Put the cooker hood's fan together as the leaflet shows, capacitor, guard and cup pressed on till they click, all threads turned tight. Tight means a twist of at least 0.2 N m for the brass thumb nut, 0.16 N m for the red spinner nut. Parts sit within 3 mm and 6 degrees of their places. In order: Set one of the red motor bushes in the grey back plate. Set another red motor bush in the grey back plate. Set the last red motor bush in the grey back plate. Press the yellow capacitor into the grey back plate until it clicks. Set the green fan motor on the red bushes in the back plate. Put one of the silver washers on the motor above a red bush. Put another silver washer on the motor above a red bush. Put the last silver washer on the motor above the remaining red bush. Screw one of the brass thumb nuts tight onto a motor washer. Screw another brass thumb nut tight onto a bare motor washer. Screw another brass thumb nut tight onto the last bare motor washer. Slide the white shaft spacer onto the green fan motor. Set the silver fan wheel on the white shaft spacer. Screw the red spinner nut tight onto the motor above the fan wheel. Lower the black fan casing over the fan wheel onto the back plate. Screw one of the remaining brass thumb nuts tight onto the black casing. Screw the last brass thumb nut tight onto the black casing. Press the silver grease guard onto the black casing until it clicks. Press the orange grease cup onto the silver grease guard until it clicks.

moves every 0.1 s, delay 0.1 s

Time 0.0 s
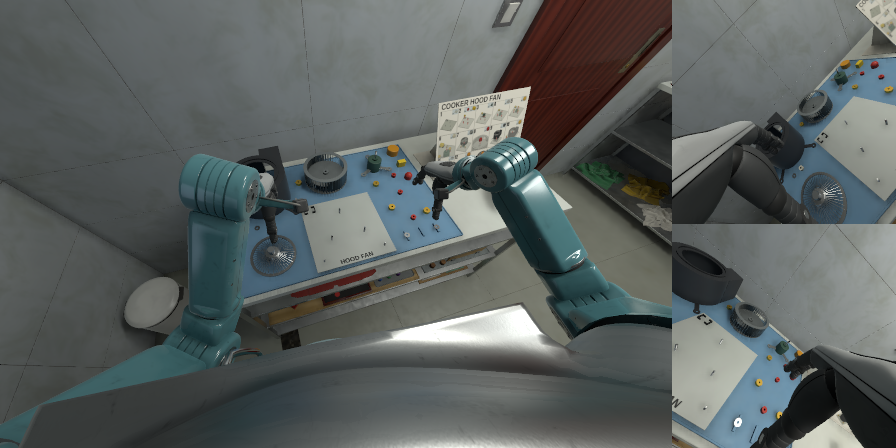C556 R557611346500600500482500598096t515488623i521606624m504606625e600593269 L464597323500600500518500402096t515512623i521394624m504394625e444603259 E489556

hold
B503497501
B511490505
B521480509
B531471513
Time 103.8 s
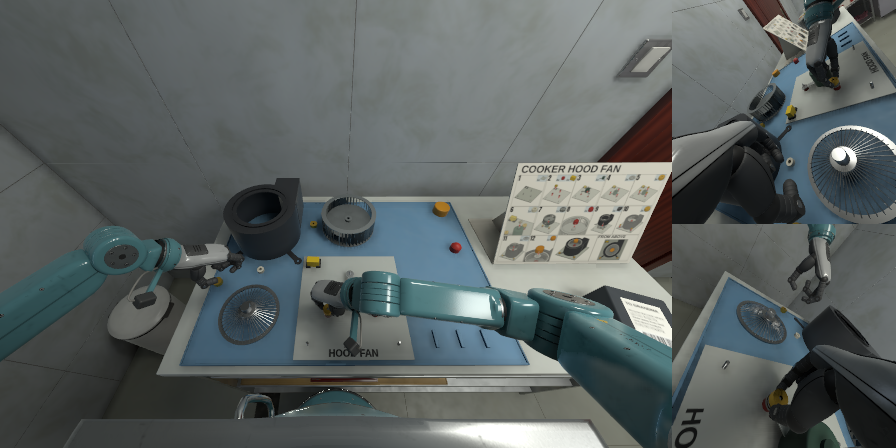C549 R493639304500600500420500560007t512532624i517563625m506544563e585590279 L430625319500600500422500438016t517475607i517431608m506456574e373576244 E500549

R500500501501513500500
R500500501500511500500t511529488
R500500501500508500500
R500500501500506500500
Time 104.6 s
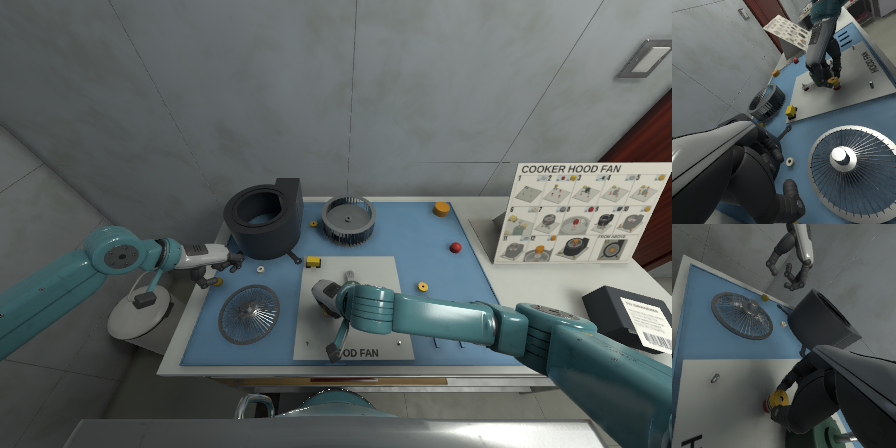C549 R493639304500600500437500578008t510531623i516563625m506545563e581596275 L430625319500600500422500438016t517475607i517431608m506456574e373576244 E500549

R500500500500499500500
Ri505473488
hold
R501500500500501500500
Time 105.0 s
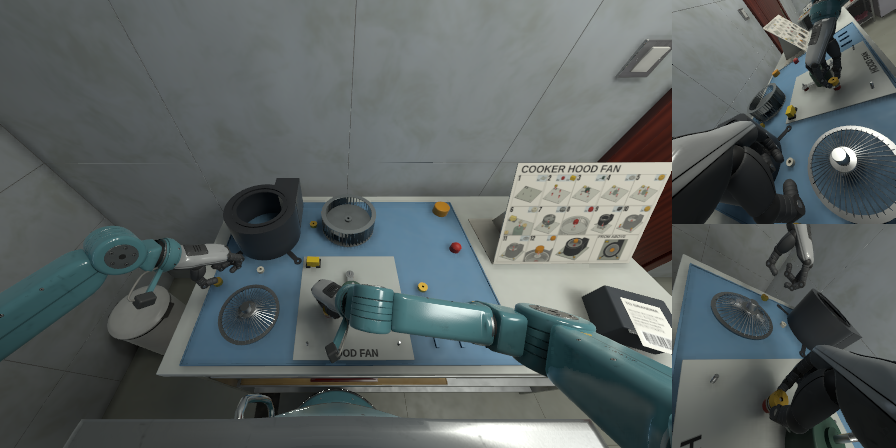C549 R493639304500600500436500577008t511531624i515563625m506545563e581596275 L430625319500600500422500438016t517475607i517431608m506456574e373576244 E500549

Rt515531486
hold
R500500500500503500500
R500500499500505500500
R500500499500506500500
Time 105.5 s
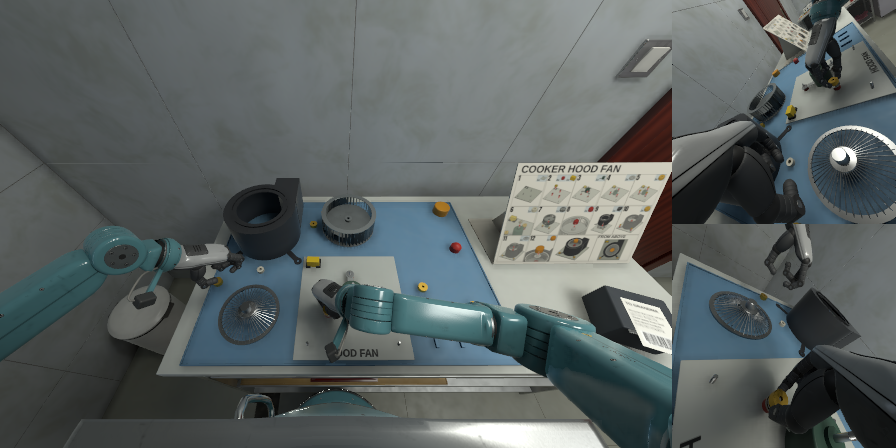C549 R493639304500600500438500579008t512531624i515563625m506545563e581596274 L430625319500600500422500438016t517475607i517431608m506456574e373576244 E500549

R500500500500505500500
R500500500500503500500
hold
Rt515531486i505474488
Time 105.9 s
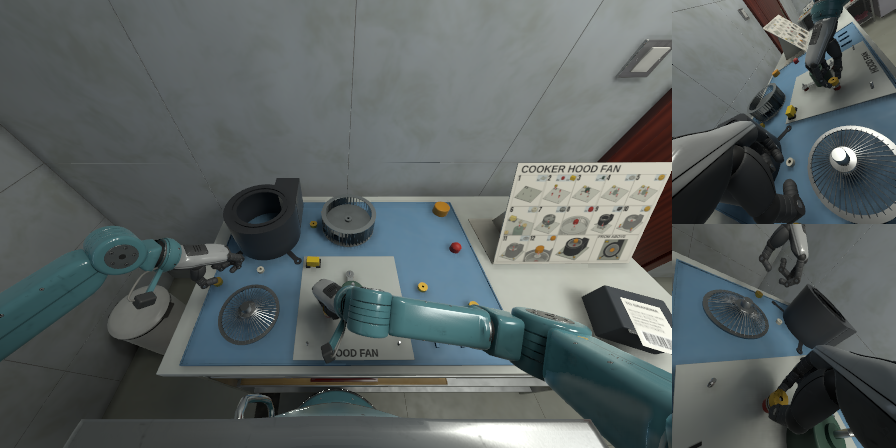C549 R493639304500600500441500581008t514531624i516563625m506545563e580597274 L430625319500600500422500438016t517475607i517431608m506456574e373576244 E500549

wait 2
Lt500502504i499496506
Lt501511513i498485515
Lt500525517i498472516
Lt500531511i499470507
Lt499525503i501482500
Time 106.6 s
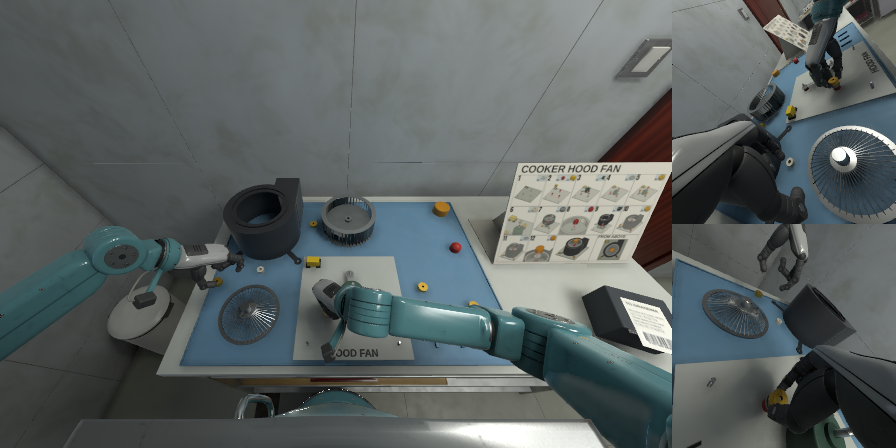C549 R493639304500600500441500581008t514531624i517563625m506545563e580597274 L430625319500600500422500438047t518493623i514407625m506456574e373576244 E500549

Lt498513499i501492499
hold
hold
R499499499t511524491i502479492 L497499501500496500500t499497501i500502501
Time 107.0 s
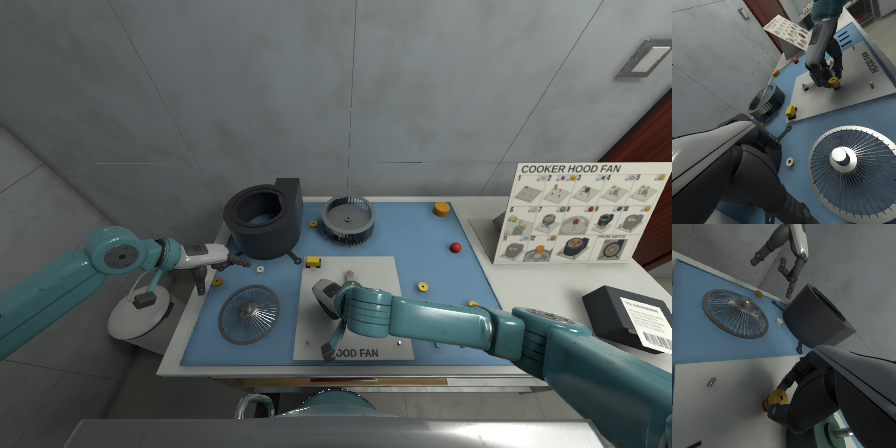C549 R493639304500600500441500581008t514531624i517563625m506545563e580597274 L430625319500600500422500438071t516512623i515395624m506456574e373576244 E500549

Rt504508498i500493498 L493499503500489500500t499491501i499506501
R499498499t500499500i501500500 L487503506500480500500t500486501i500512501
R500498500i501501500 L482510508500471500500t500488500i500512500
R500498500t501498500i500501500 L478517510500464500500t500490500i500511500
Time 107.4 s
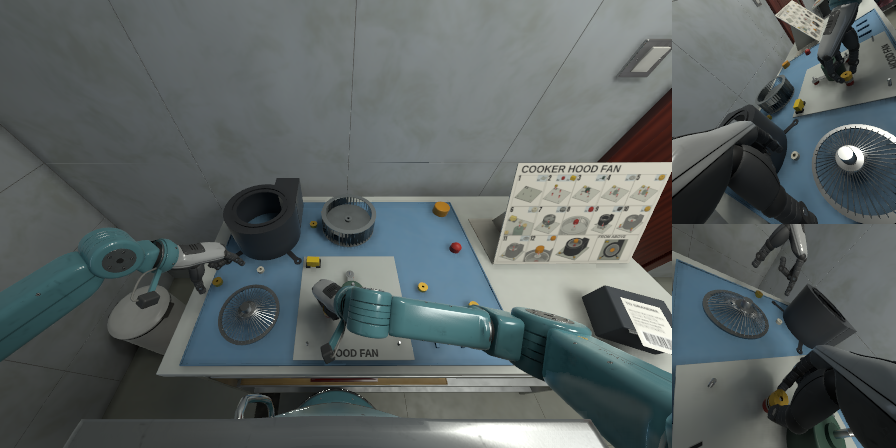C549 R493639303500600500441500581010t513529624i516564625m506545563e580597274 L427625320500600500433500426058t515503625i515403626m506456574e372575242 E500549

R500498500t501498500i500502500 L477522511500462500500t500489500i500512500
R500498500t501494500i500505500m500499502 L479523510500465501500t500486500i500513500e521531488
R500497501i499506500m500499505 L482522508500470501500t500488500i500512500
R500495501t501496500i499503500m500500506 L488519505500480501500t500490500i500505500
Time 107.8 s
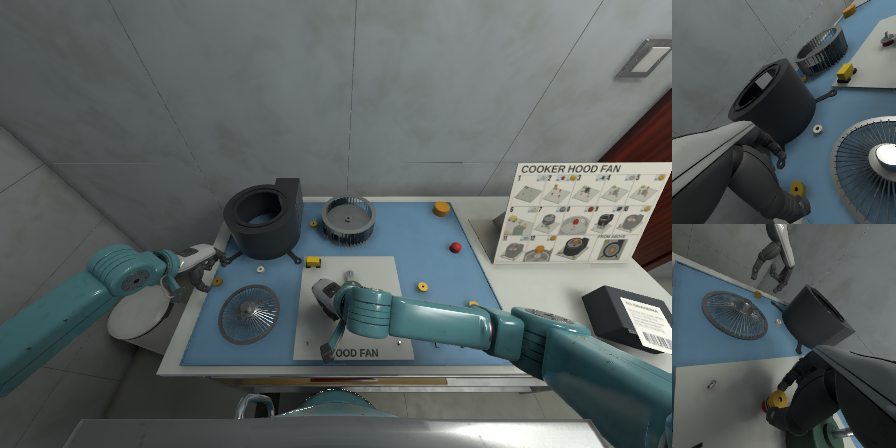C549 R493638303500600500442500581015t514526624i516568625m506545563e580597274 L418634325501600500479500402036t515488625i515419625m506456574e377584237 E500549

R500493500t501499500m500500506 L493514503501489501500t500498500i500505500
R501489500m500500505 L497508501500495501500t500498500
R502484500m500500502 L500503500500498500500t500500499
R507473503m500500502 L500500500t500494499i500506499m500500498
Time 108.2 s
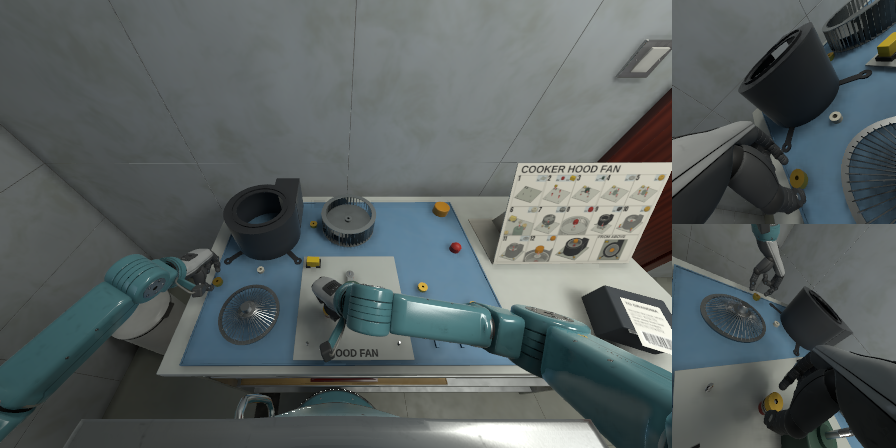C549 R493635304499600500442500581020t515523624i516571625m506544571e580596275 L414640326500600500500500400024t515481625i515427625m506456574e383591236 E500549

R516464506500499500500m500500502 Lt500499500i500501500m500500501
R530463510500498500500e527478512 Lt500496500i500504500m500500499
R542467514500496500500e540472506 Lt500501500i500498500m500500501
R550475518500496500500m500499501e549470496 Lt500501500
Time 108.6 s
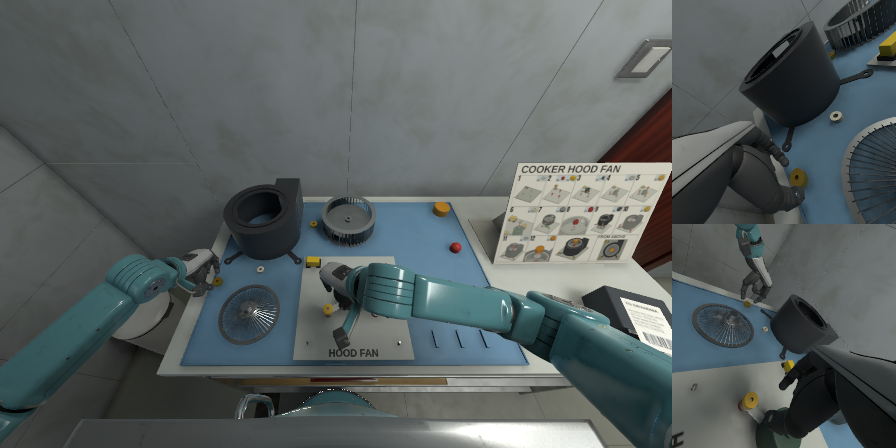C549 R502619307499600500440499580020t515523624i516571625m506544573e591587279 L414640326500600500500500400018t515477624i515431625m506456573e383591235 E500549

R553483519499496500500e551468487
R555490519499495499500
R556494520500495499500
R557497520500496500500
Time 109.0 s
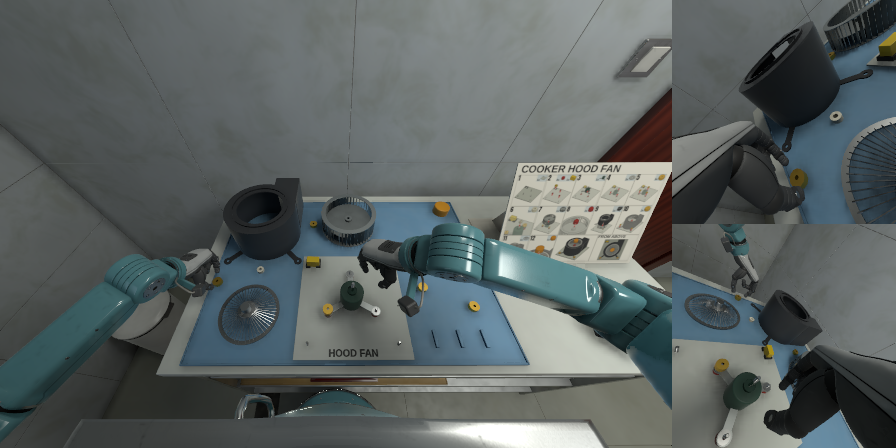C549 R522613314500600500435500576019t515523624i516571625m506543574e607577274 L414640326500600500500500400021t515478624i515428625m506456574e383591235 E500549

R557500520500496500500
R556503520500495500500
R556506520500495500500
R556508519500496500500
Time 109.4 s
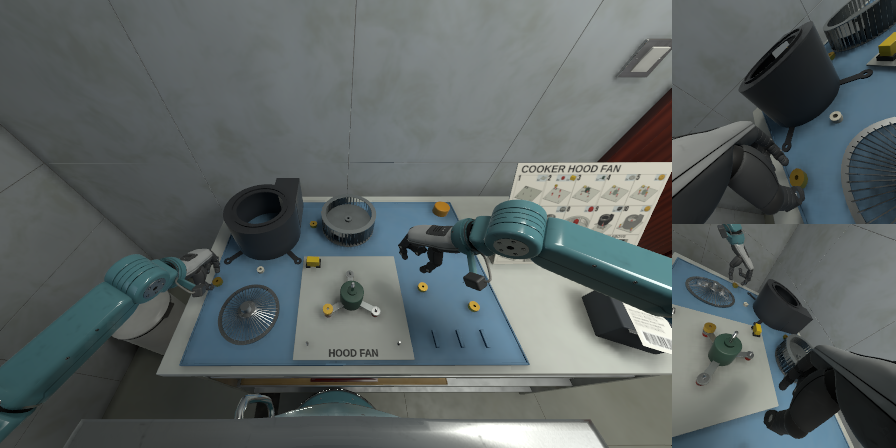C548 R550613323500600500429500571019t515523624i516571625m506543574e624562259 L414640326500600500500500400021t515478624i515428625m506456574e383591236 E500549

R556509519500496500500
R555512519500495500500
R552515518500495499500
R544516515500496499500
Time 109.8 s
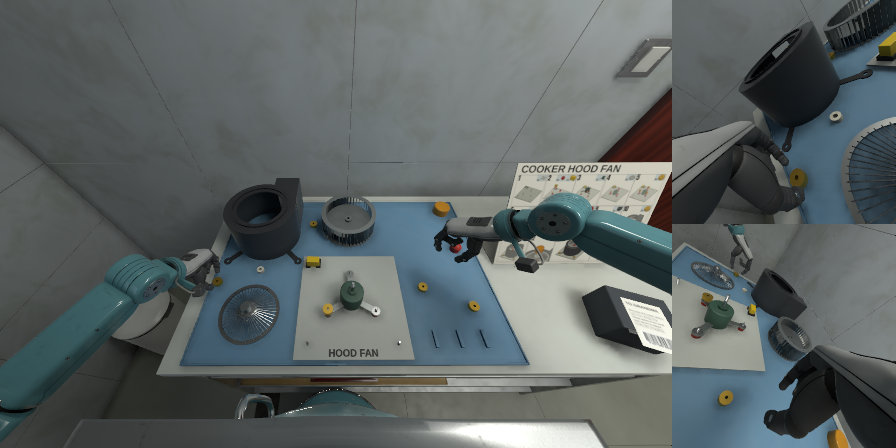C548 R574618331499600500425499566019t515523624i516571625m506543574e627558255 L414640326500600500500500400021t515478624i515428625m506456574e383591236 E500549

R535516512500497500500
R522514508
R511511504500499499500
R504506501
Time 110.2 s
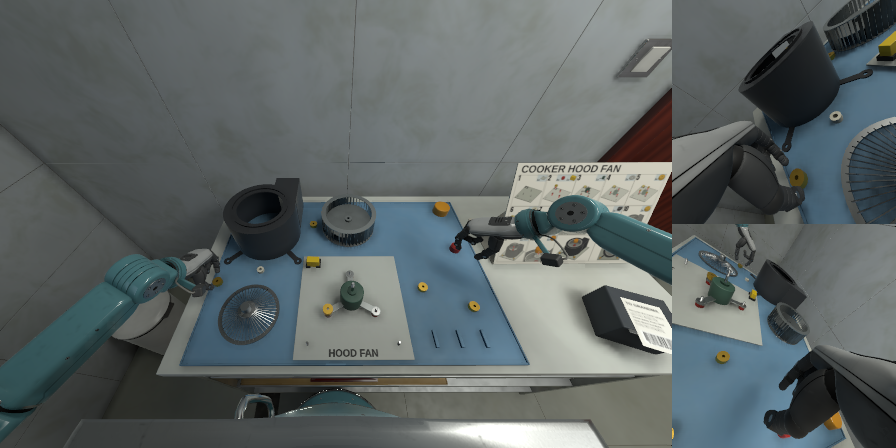C549 R587624336499600500423499564019t515523624i516571625m506543574e626560256 L414640326500600500500500400021t515478624i515428625m506456574e383591235 E500549

hold
R500501500
hold
L500501500
L500504501
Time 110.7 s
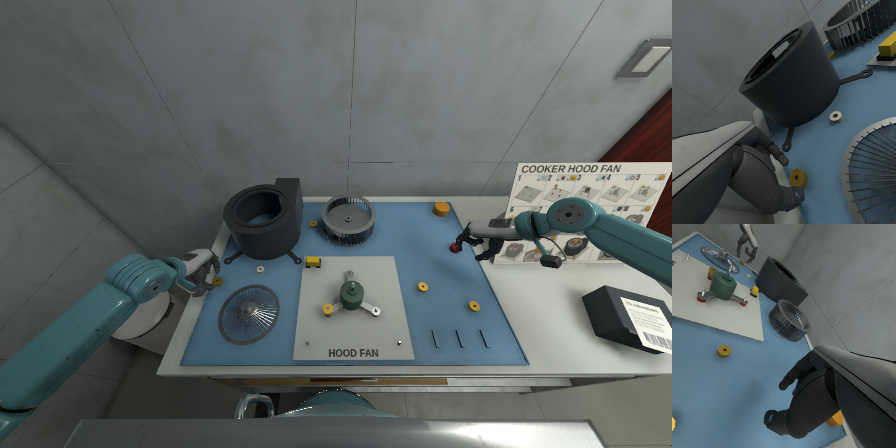C549 R588625336500600500423500563019t515523624i516571625m506543574e626560256 L414640326500600500500500400021t515478624i515428625m506456574e383591236 E500549

L500508501
L500509501
L501509501t500498500i500501500
L501507501t500496500i500504500
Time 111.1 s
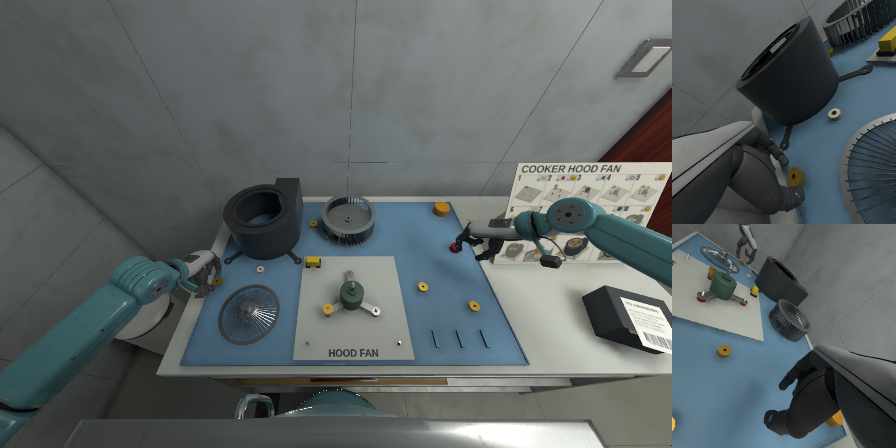C549 R588625336500600500423500563019t515523624i516571625m506543574e626560256 L414642326500600500500500400021t515478624i515428625m506456574e384592236 E500549

L500505500t500496500
Lt500496500i500504500
L500502500t500497500i500504500
Lt500497500
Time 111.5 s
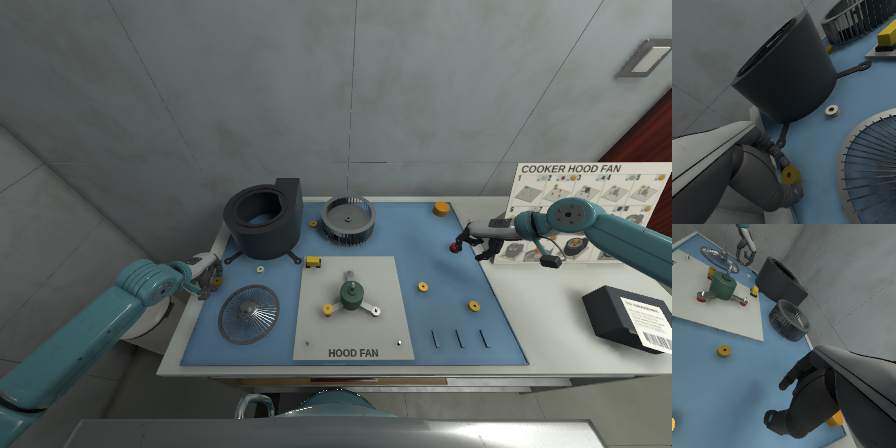C549 R588625336500600500423500563019t515523624i516571625m506543574e626560256 L414645327500600500500500400015t515474624i515432625m506456574e385592235 E500549

Lt500501500i500504500
Lt500499500i500502500
Lt500494499i500506499m500500498
L500499500t501488497i501509497m500500497
L500493500m500500497
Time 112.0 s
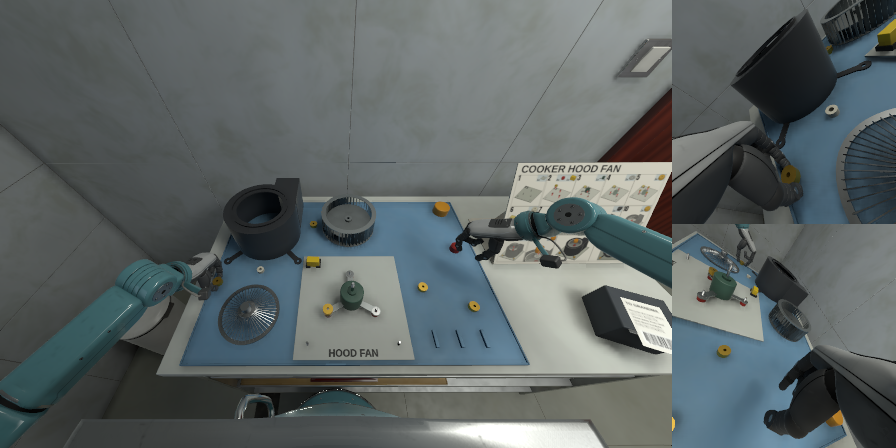C549 R588625336500600500423500563019t515523624i516571625m506543574e626560256 L414645327500600500500500400012t515473624i515435625m506456574e385593236 E500549

L502486499t501488497i502511497m500500497
L514477497500502500500m500500497
L528472495500504500500t500491498i501509498m500500497
R500500500 L542471492500506500500t500494499i500506499m500500497
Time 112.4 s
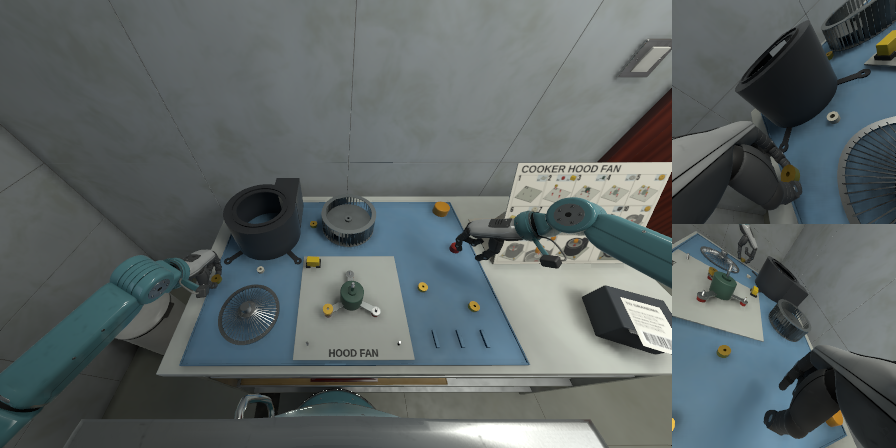C549 R588625336500600500423500563019t515523624i516571625m506543574e626560256 L417639326500600500499500400010t516471624i516435625m507456569e384592236 E500549

L552474490500507500500t500495499i500505499m500500497
L556477489500507500500
L557480489500507500500t500493498i501507498m500499498
L557482489500508500500t500492498i501508498m500499498
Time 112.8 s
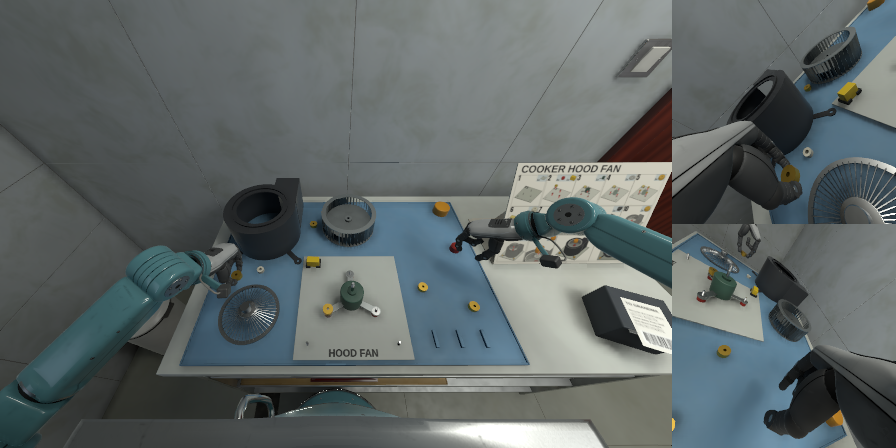C549 R588625336500600500423500563019t515523624i516571625m506543574e626560256 L440627321500600500489500401011t515472624i515435625m507456566e393598244 E500549

L558483489499508500500t500491498i501509498m500499498
L558485489499508500500t501490497i502510497
L558486489500508500500t501489497i502512496m500500499
L559488488500508499500
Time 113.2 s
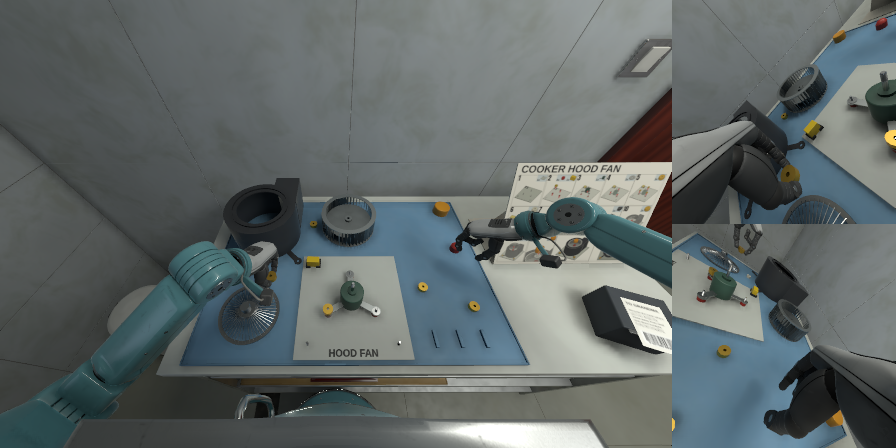C549 R588625336500600500423500563019t515523624i516571625m506543574e626560256 L465620316500600500477500403011t515471624i515435625m507455564e409605255 E500549

L560490488500508499500i502511497
L560493488500508499500e544503520
L560496488500508500500e537496525
L559500488500508500500e536494522
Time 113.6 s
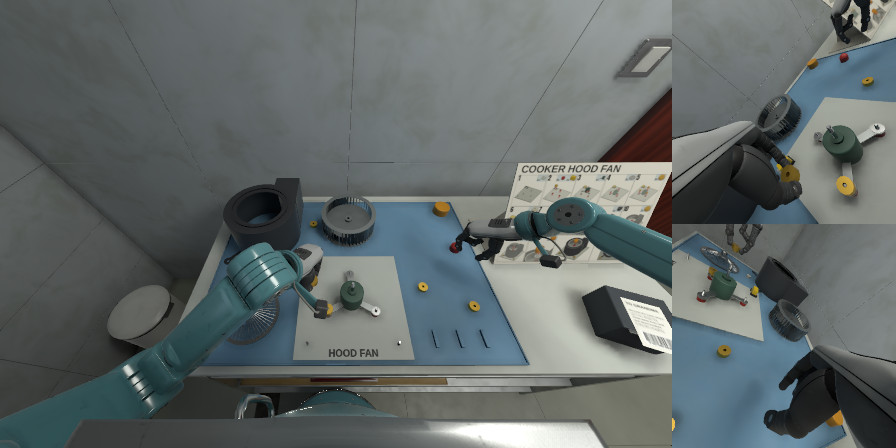C549 R588625336500600500423500563019t515523624i516571625m506543574e626560256 L491616311500600500466500406011t515471624i516436625m507455563e428606265 E500549

L558506489500508499500e539497512
L556515489499507499500e537500502
L551523490500507499500
L536530493500505499500
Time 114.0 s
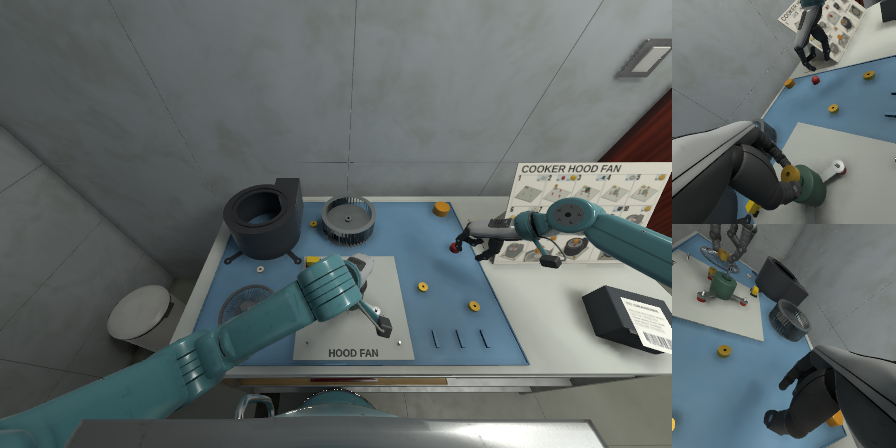C549 R588625336500600500423500563019t515523624i516571625m506543574e626560256 L516620306500600500455500410011t515471624i516436625m507455563e443605267 E500549

L519534495500503499500
L507528498
L501519500
L500509500t501491498i501509498
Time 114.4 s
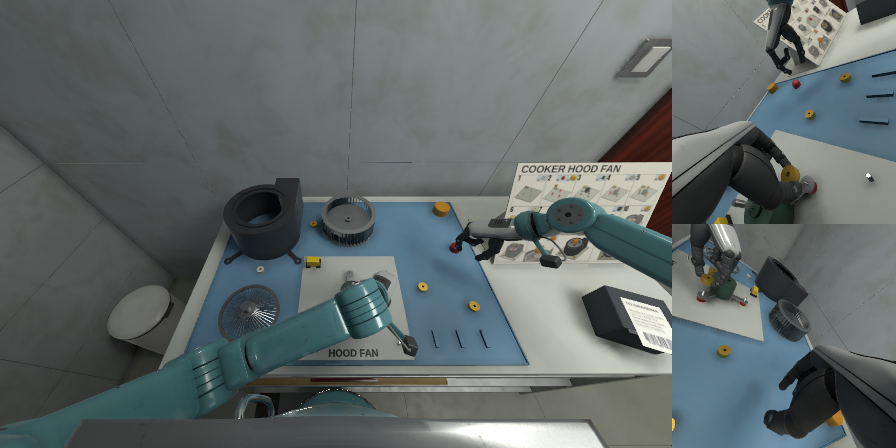C549 R588625336500600500423500563019t515523624i516571625m506543574e626560256 L524632304500600500452500412011t515471624i516436625m507455563e445607264 E500549

Lt500494499i500505499
Lt500496499m500500501
Li500505499m500500502
L500501500t500495499
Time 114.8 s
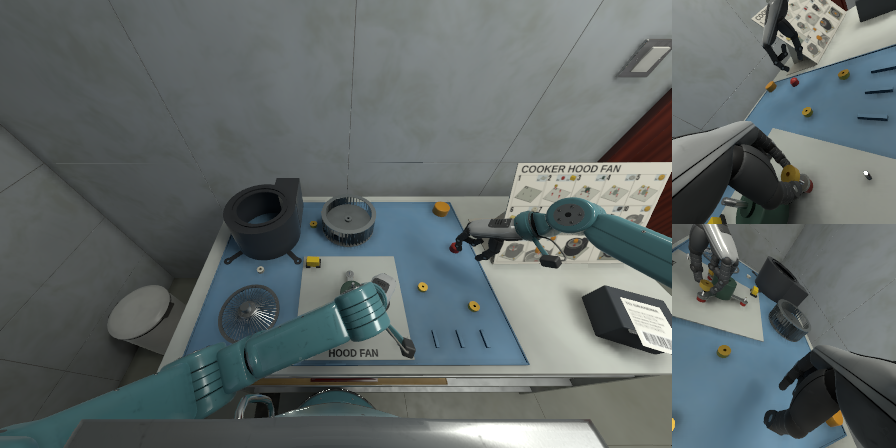C549 R588625336500600500423500563019t515523624i516571625m506543574e626560256 L524634304500600500452500412012t515472624i515435625m507455563e444607263 E500549

L499502499
L499504499
L500505499
L500505500
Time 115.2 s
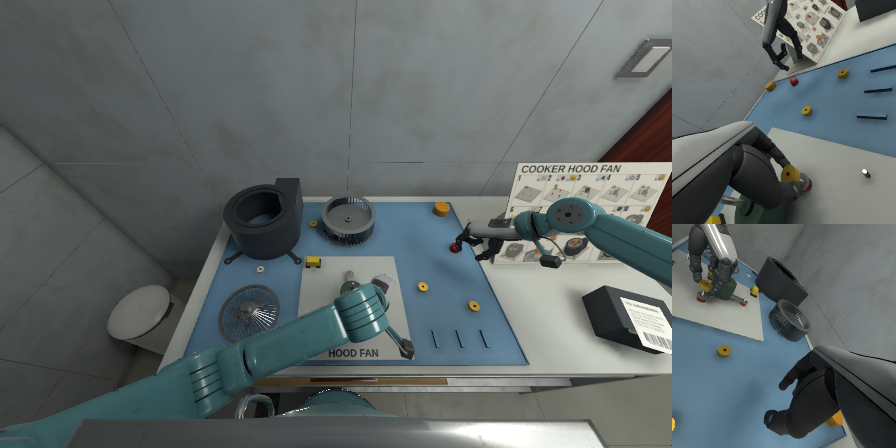C549 R588625336500600500423500563019t515523624i516571625m506543574e626560256 L523635304501600500452500412012t515472624i515435626m507455565e444607263 E500549

L499505500
L499506500
L500506500
hold
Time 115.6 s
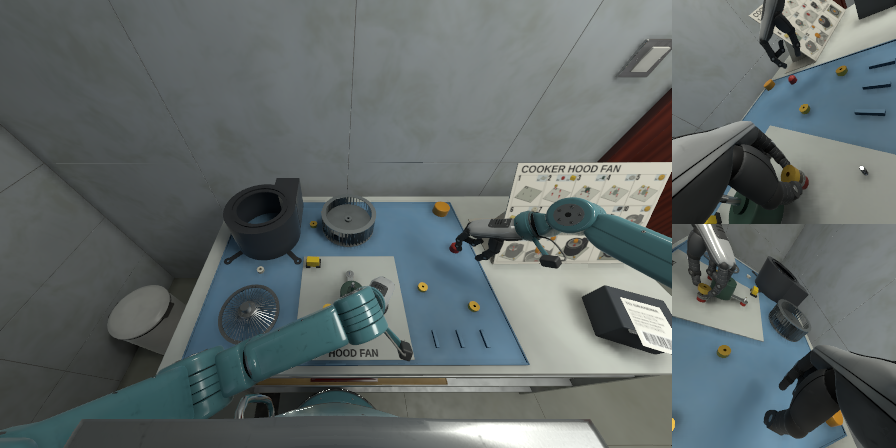C549 R588625336500600500423500563019t515523624i516571625m506543574e626560256 L523638304500600500452500412012t515472624i515435626m507455565e443608262 E500549

hold
Lt500496499i501505499
Lt500499500i500502500
Lt500501500i500499500
Lt500501500i500499500
Lt500502500i500498500
Lt500503500i500497500
hold
Lm500501503
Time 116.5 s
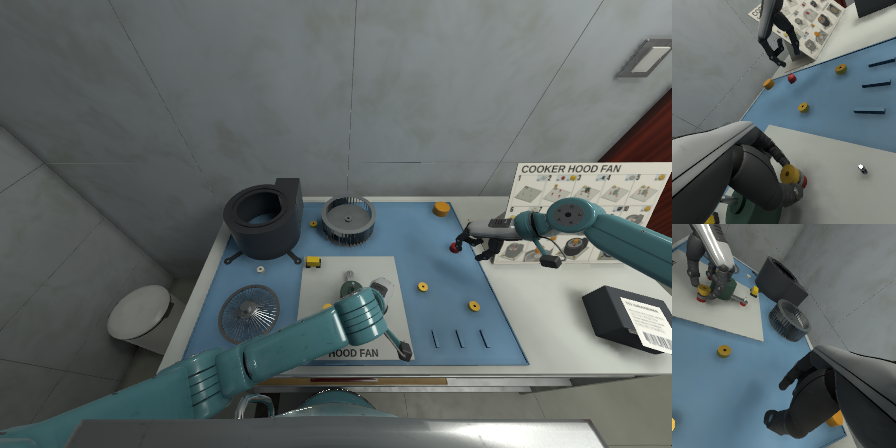C549 R588625336500600500423500563019t515523624i516571625m506543574e626560256 L523638304500600500452500412017t515475624i515431626m507455565e443608262 E500549

L500500502m500501505
L498500511m500500506
L497499520m499500505
L501500522m499501503
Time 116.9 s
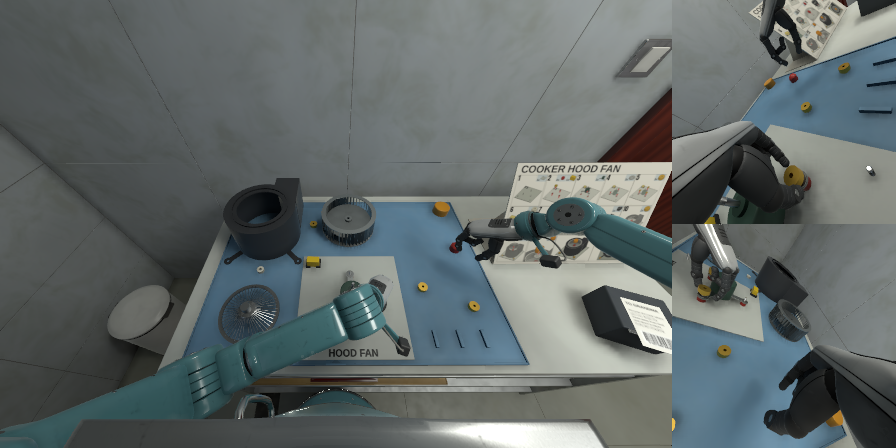C548 R588625336500600500423500563019t515523624i516571625m506543574e626560256 L523638308500600500452500412022t515480625i515430626m507456571e443607264 E500549

L509500519m500500502e509492514
L516499511500500500500t501493499e512490516
L520499501t504492500e512490515
L518499490e509493511
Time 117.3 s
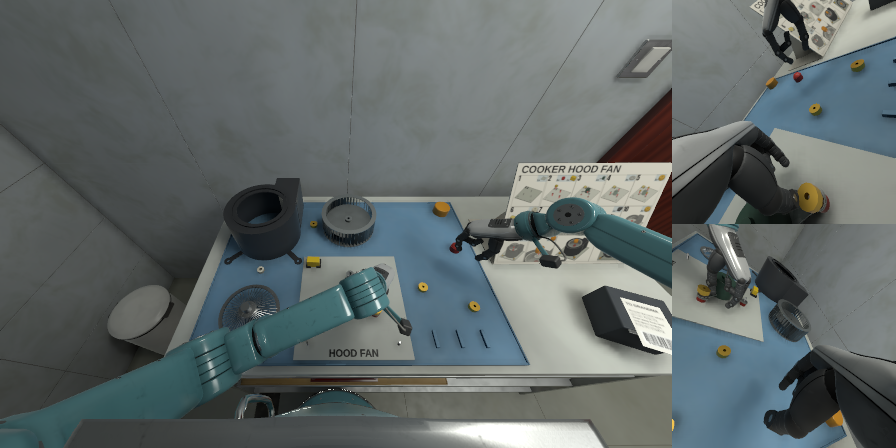C549 R588625336500600500423500563019t515523624i516571625m506543574e626560256 L526638313500600500452500412019t509477624i515430626m507456573e446604268 E500549

L513500481t508498500e504496506
L501501479t507503501e496501499
L490501482t505506501e489505495
L483501491t501507501e484505496
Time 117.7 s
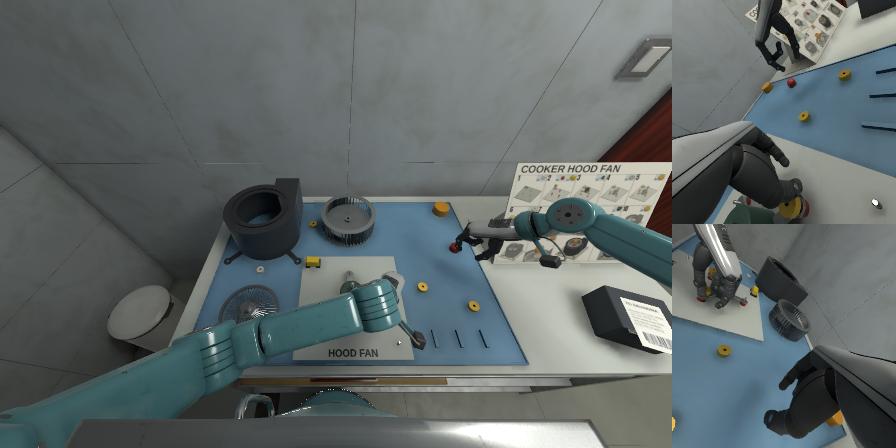C548 R588625336500600500423500563019t515523624i516571625m506543574e626560256 L528638306500600500452500412012t520470624i515430626m507456573e445603271 E500549

L481501501t498507501
L485501511t495506501
L492501518t492503500
L502500521t492498499
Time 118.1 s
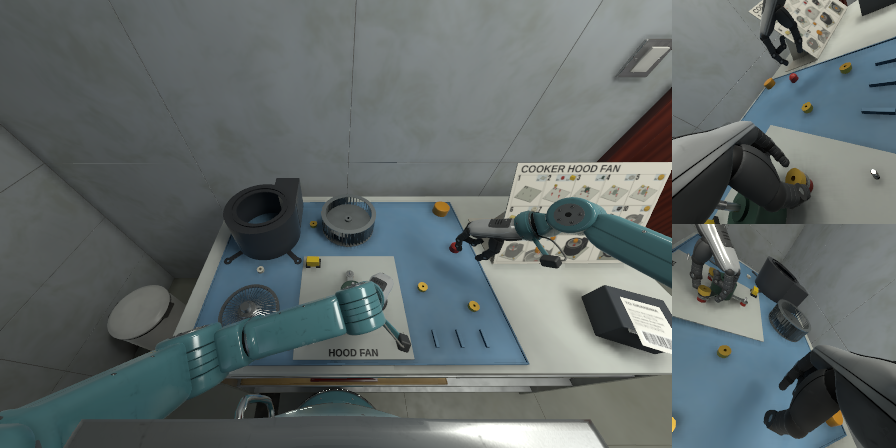C548 R588625336500600500423500563019t515523624i516571625m506543574e626560256 L523638308500600499452500412024t521482625i515430626m507456573e441604271 E500549

L511500518t493492499
L518499508t498489499
L521499497t502489499e515494507
L516499487t507491499e509494507
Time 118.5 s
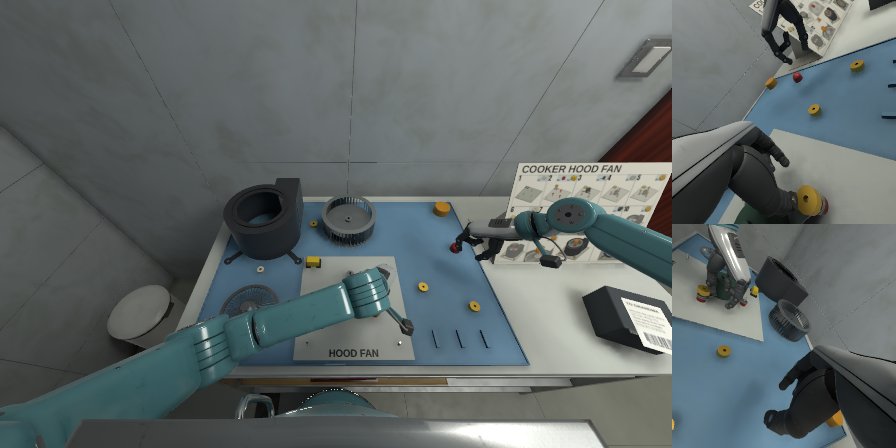C549 R588625336500600500423500563019t515523624i516571625m506543574e626560256 L527638313499600500452499412020t506478624i515430626m507456573e444602273 E500549

L509500480t510497500e503499501
L497501479t509503502e494504495
L487501484t506508503
L481502495t502511503
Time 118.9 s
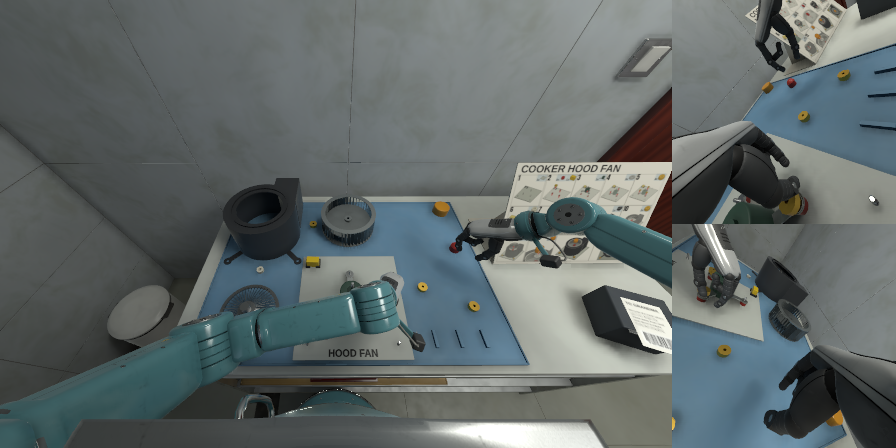C548 R588625336500600500423500563019t515523624i516571625m506543574e626560256 L528638306500600500452500412008t521466623i515430626m507456573e443601274 E500549

L481502506t497512502
L487502516t493510501
L496501521t491504500
L507500519t491496499
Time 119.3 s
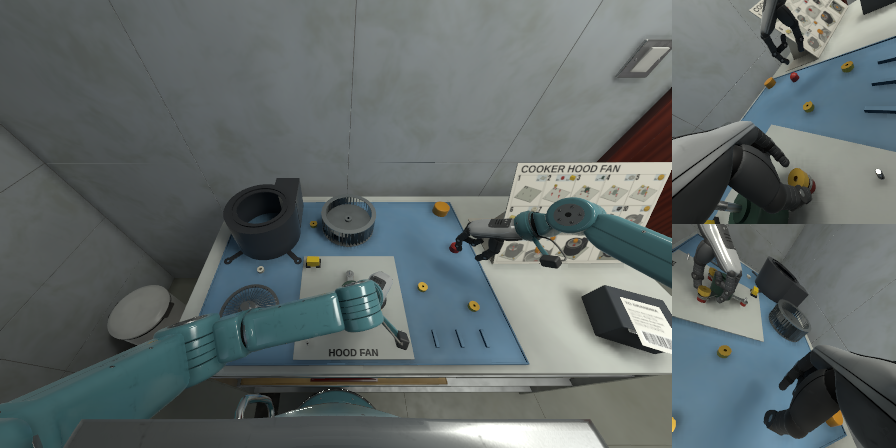C548 R588625336500600500423500563019t515523624i516571625m506543574e626560256 L523639309500600499452499412027t520485625i515430626m507456573e440601274 E500549

L516499514t494491499
L520499503t499488499
L519498492t505488499
L513499482t510492500
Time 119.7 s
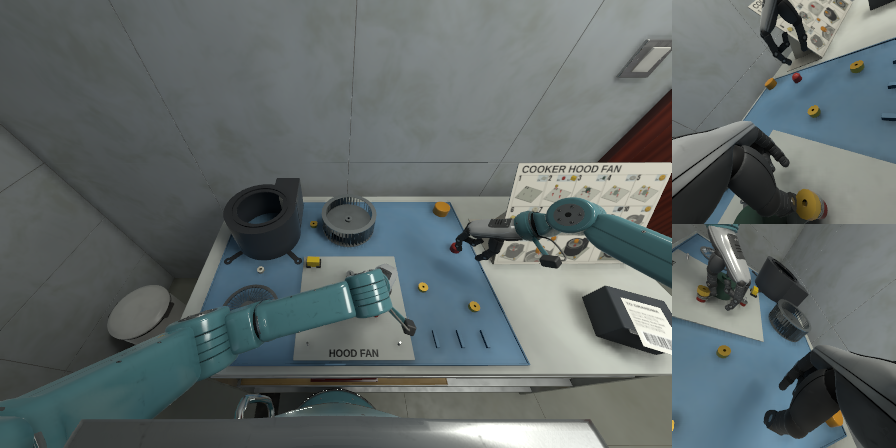C549 R588625336500600500423500563019t515523624i516571625m506543574e626560256 L529638312500600500452500412015t506473623i515430626m507456573e446600276 E500549

L504500478t511499501
L492501481t509506502e490505495
L483502489t505509502e483503497
L480502501t500510502e482501500
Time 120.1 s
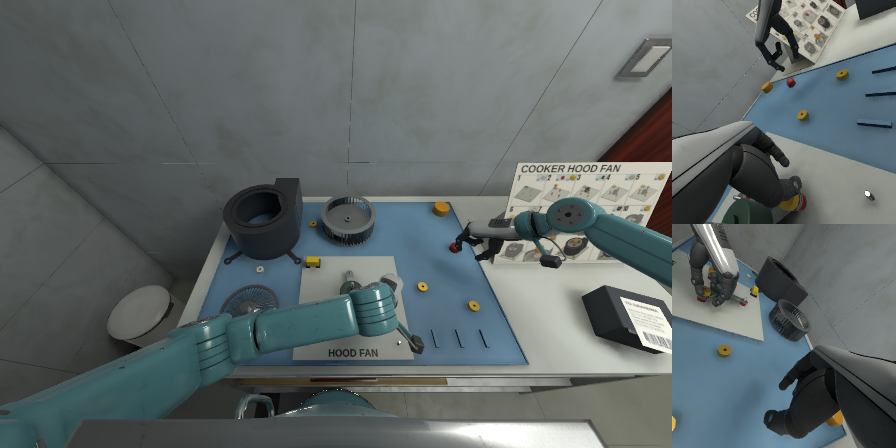C548 R588625336500600500423500563019t515523624i516571625m506543574e626560256 L528638306500600500452500412009t520467623i515430626m507456573e444601274 E500549

L483502511t496510502
L492501519t492507501
L501500522t491500500
L511500517t492493499
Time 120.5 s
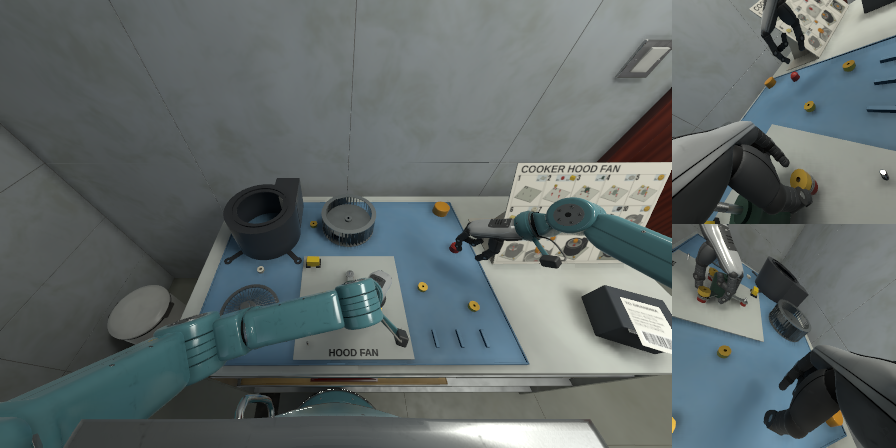C548 R588625336500600500423500563019t515523624i516571625m506543574e626560256 L523639310500600499452499412029t519487625i515430626m507456573e440601275 E500549

L518499509t496488499
L520499497t502487499
L518499487t507488499
L509500480t510494500
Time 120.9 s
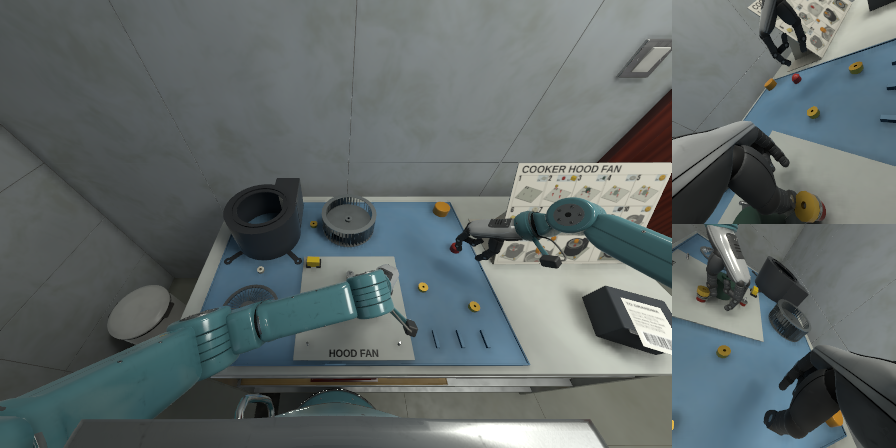C549 R588625336500600500423500563019t515523624i516571625m506543574e626560256 L529638311500600500452500412011t507470622i515430626m507456573e446600275 E500549

L498501479t510502501
L487501485t507507502
L480502494t503511503e481502499
L481502506t498512503
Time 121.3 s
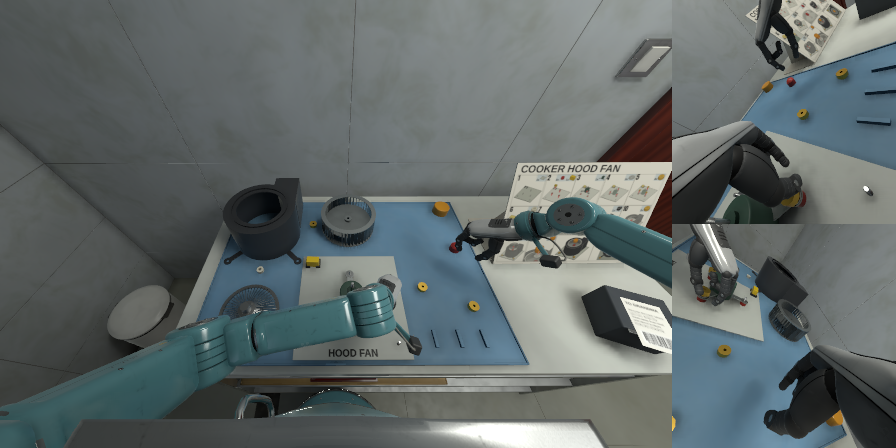C548 R588625336500600500423500563019t515523624i516571625m506543574e626560256 L526638305501600500452500412010t524468623i515430626m507456573e442602274 E500549

L484502512t493512502
L483501502t491506501
L485500487t490499500
L504500478t495497499
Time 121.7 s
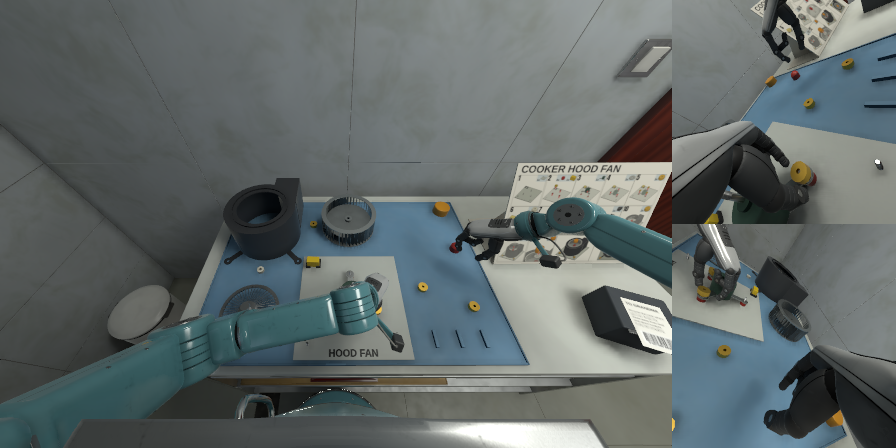C549 R588625336500600500423500563019t515523624i516571625m506543574e626560256 L520639306500600500452500412023t518481625i515430626m507456573e437602273 E500549

L524500481t498496499m500500501
L528500496t500496499
L516500511t501498500i501506499
L493499521i500502499
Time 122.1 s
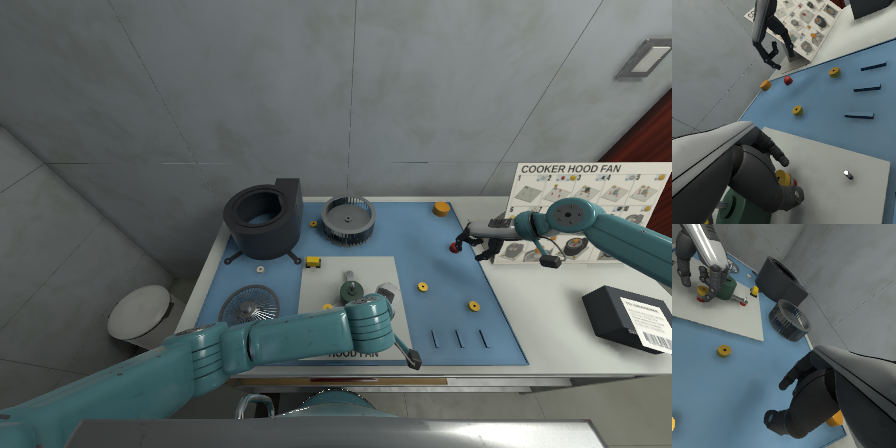C548 R588625336500600500423500563019t515523624i516571625m506543574e625560256 L527639302500600500452500412019t514477624i515430626m507456574e442603271 E500549

L475500520e477495509
L478500513
Lt496495499
hold
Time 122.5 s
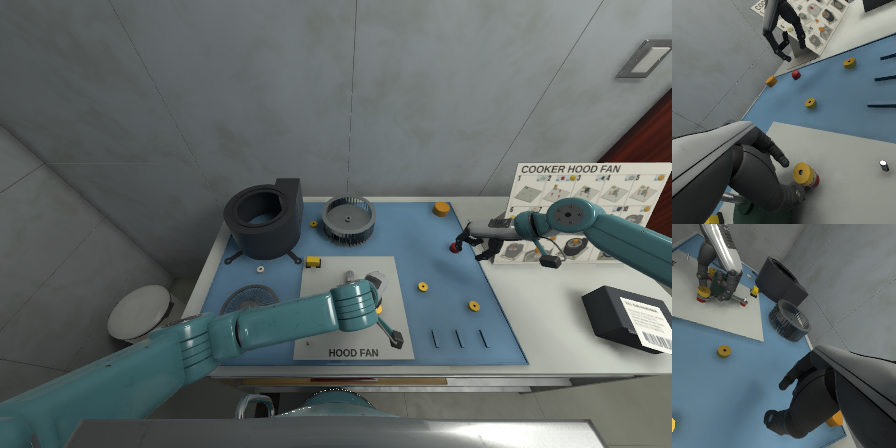C549 R588625336500600500423500563019t515523624i516571625m506543574e626560256 L521639308500600499452500412018t515477625i515431625m507456574e437601274 E500549

Lt500499500
L499500498
L495500491
L494501482
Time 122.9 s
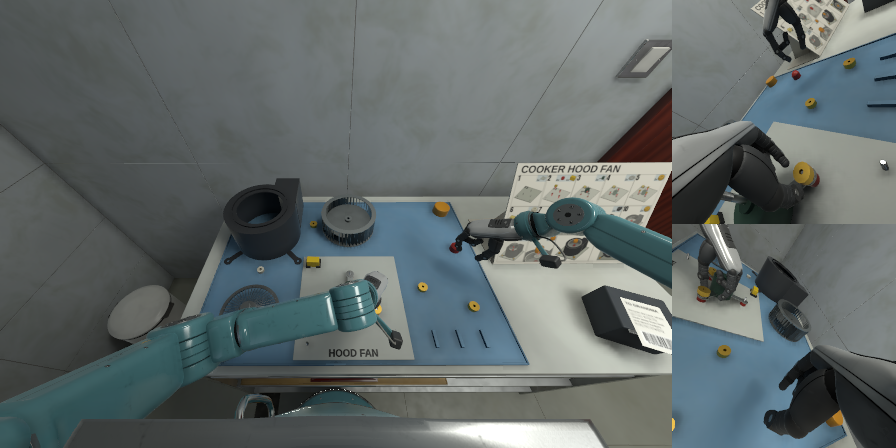C549 R588625336500600500423500563019t515523624i516571625m506543574e626560256 L520639307500600500452500412017t515476625i515431625m507456574e436602273 E500549

L509501479
L525500482
L528500496i501501500
L516501511i501505500
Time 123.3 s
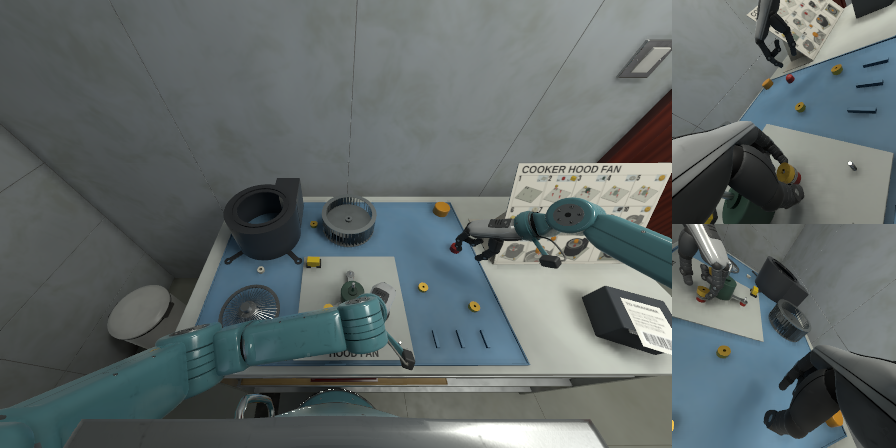C549 R588625336500600500423500563019t515523624i516571625m506543574e626560256 L526639300500600500452500412019t515476625i515428625m507456574e440603271 E500549

L493500520i500501500
L474500518e476496508
L473500504
L484500489t496496499
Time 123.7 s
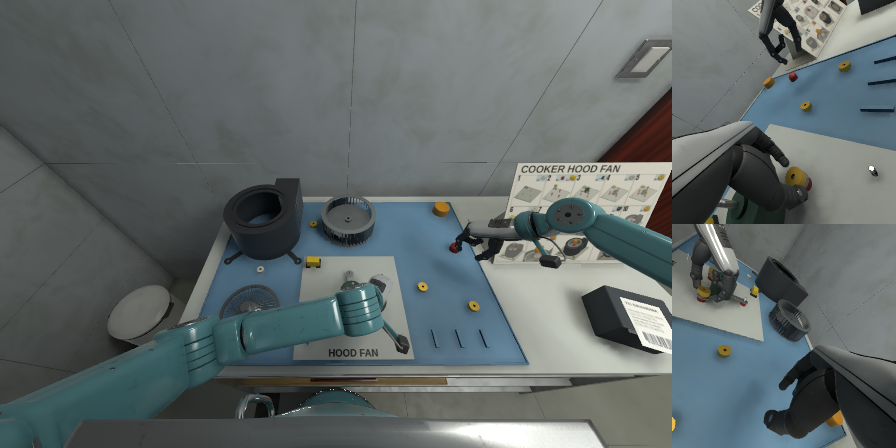C549 R588625336500600500423500563019t515523624i516571625m506543574e626560256 L520639307500600500452500412019t516477625i515430625m507456574e436602273 E500549

L508500479
L526500482
L527500496
L515500512t500501500i501505500
